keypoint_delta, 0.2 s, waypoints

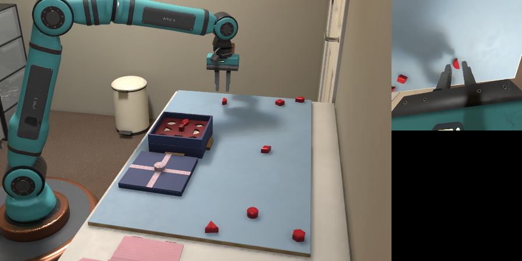R 88 612 1510, 0 100 -1, -99 0 16, 25. Base. Camera 695, -1 46 89, 100 1 0

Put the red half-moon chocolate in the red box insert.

R510526517501500501501500501 B500500500
